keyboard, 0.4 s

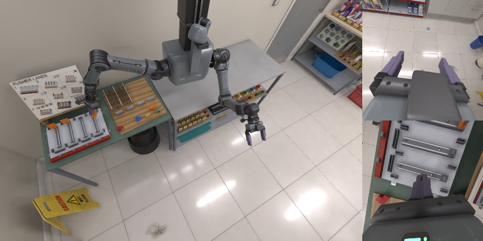R -660 1100 680, -25 91 -34, -80 0 60, 3. L 518 929 394, 27 62 -74, -94 0 -34, 94. Base. Camera 2075, 4 87 50, 100 -4 0

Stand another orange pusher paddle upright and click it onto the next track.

R> a70 r6 s2 k1 e15 j2 x3
